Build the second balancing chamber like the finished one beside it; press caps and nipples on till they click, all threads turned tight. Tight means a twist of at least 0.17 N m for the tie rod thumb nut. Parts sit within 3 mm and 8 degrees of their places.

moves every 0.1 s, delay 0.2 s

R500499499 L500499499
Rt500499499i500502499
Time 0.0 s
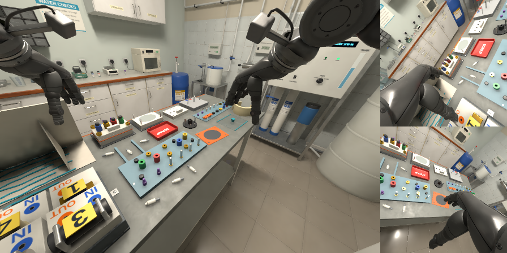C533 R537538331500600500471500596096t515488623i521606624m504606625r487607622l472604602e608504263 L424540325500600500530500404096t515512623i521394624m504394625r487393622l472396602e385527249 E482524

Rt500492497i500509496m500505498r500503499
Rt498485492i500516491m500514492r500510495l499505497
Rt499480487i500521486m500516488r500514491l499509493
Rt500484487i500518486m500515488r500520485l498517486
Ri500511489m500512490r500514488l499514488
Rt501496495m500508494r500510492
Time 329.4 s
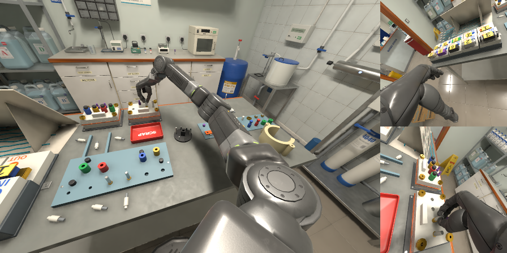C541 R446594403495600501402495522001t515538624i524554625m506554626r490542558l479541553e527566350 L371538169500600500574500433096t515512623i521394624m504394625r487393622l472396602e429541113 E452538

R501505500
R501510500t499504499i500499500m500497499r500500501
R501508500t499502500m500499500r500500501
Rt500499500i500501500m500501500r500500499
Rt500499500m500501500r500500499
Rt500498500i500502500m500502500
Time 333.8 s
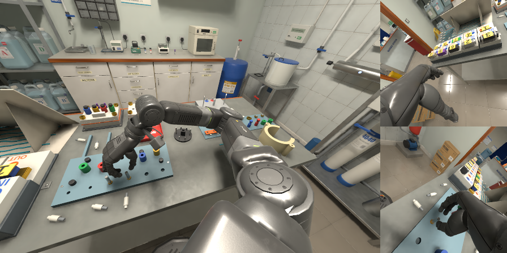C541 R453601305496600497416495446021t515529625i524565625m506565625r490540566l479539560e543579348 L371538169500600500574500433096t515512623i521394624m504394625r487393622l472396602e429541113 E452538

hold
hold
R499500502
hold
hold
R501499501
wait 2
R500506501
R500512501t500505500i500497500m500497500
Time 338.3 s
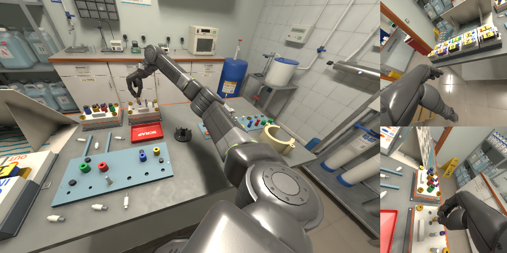C541 R438585400495600500402495521000t515541625i524554625m506557625r490543556l478542551e520561349 L371538169500600500574500433096t515512623i521394624m504394625r487393622l472396602e429541113 E452538

hold
hold
hold
hold
hold
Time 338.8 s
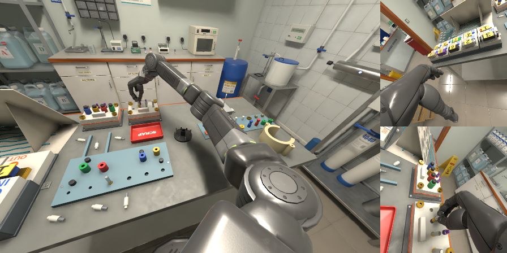C541 R438591401495600501402495521000t515541625i524554625m506557625r490543556l478542551e520564349 L371538169500600500574500433096t515512623i521394624m504394625r487393622l472396602e429541113 E452538

hold
R501499499
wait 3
R503501499
R504502499
R503502499
R501501500
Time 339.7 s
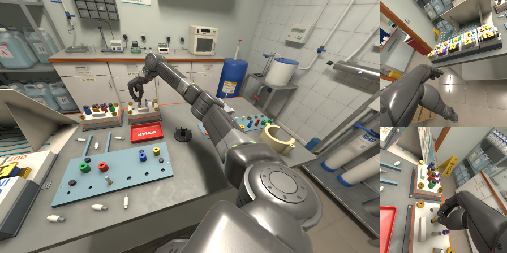C541 R438591401495600501402495521000t515541625i524554625m506557625r490543556l478542551e521564349 L371538169500600500574500433096t515512623i521394624m504394625r487393622l472396602e429541113 E452538

R501503500
R501505500
hold
hold
hold
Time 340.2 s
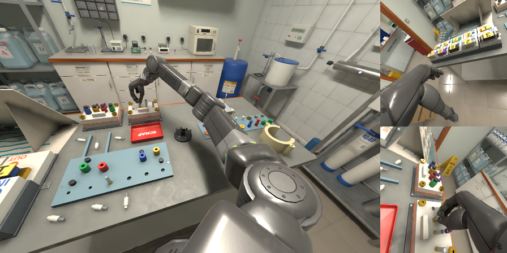C541 R439593400495600501402495521000t515541625i524554625m506557625r490543556l478542551e522566349 L371538169500600500574500433096t515512623i521394624m504394625r487393622l472396602e429541113 E452538

R500505500
R500510500t499507497i499498499m500496498
R501508500t500502499i500499499m500499499
Rt500499500i500501500m500501500
Rt500499500i500501500m500501500
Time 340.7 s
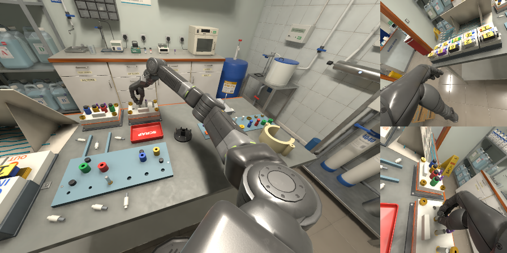C541 R439596400495600501402495521000t515541625i524554625m506557625r490543556l478542551e522567349 L371538169500600500574500433096t515512623i521394624m504394625r487393622l472396602e429541113 E452538

Rt500498500i500502500m500502500
Rt500498500i500503500m500502500
Rt500493500i500506500m500506500r500499501l500499501
Rt500492500i500508500m500507500r500499502l500500503
Ri500505500m500504500r500498506l500499504
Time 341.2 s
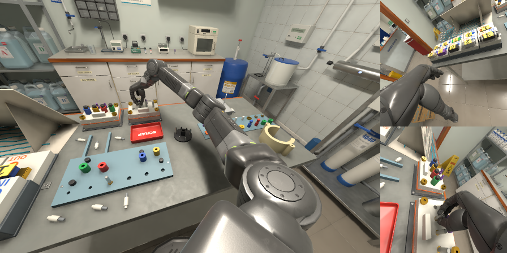C541 R439596400495600501402495521005t515538625i524557625m506560625r490543556l478542551e522568349 L371538169500600500574500433096t515512623i521394624m504394625r487393622l472396602e429541113 E452538

Rm500499500r500499504l501498506
Rr500499507
Rt500500499r500499505l501500502
Rr500499503l500500502
Rr500500502
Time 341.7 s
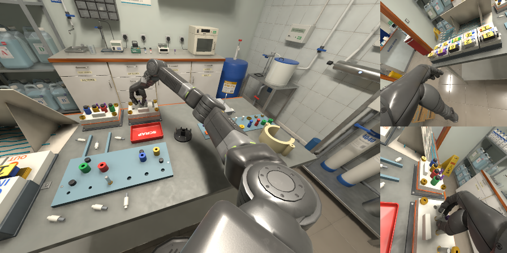C541 R439596400495600501402495521018t515530625i524563625m506564625r490541562l478540557e522567349 L371538169500600500574500433096t515512623i521394624m504394625r487393622l472396602e429541113 E452538

hold
hold
R501486497l501499501
R501474491t500498500i499502500m500503500e505487502
R501473474500497500500
R502483457500493500500m500502500
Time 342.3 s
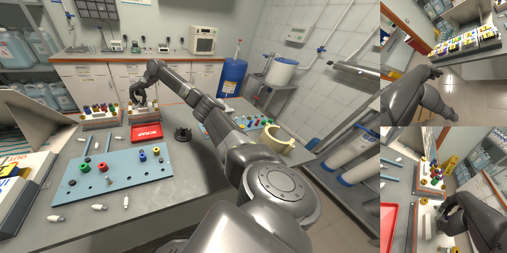C541 R439595400495600501402495521018t515531624i524563625m506563625r490540566l478539559e523567349 L371538169500600500574500433096t515512623i521394624m504394625r487393622l472396602e429541113 E452538

R502493449500491500500
R502498447500491500500
R501500445499492500500
R501500446499492500500
R501499446499491500500
